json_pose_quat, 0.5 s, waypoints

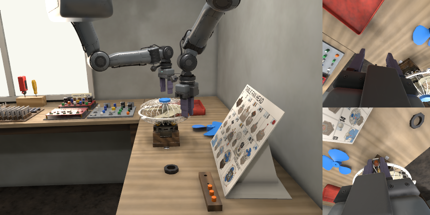R 353 -176 163, 0 0 -100, -97 -26 0, 23. L 490 210 178, 0 0 -100, 0 -100 0, 64. Base. Camera -263 -1033 473, 48 84 -26, 86 -51 -4
{"right": {"position": [0.353, -0.176, 0.163], "rotation": [0.001, -0.793, 0.609, 0.001], "gripper": 0.023}, "left": {"position": [0.490, 0.210, 0.178], "rotation": [0.000, 1.000, 0.000, 0.000], "gripper": 0.064}, "base": [0.000, 0.000, 0.000]}

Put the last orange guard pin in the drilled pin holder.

{"right": {"position": [0.353, -0.175, 0.159], "rotation": [0.002, -0.793, 0.610, 0.001], "gripper": 0.000}}
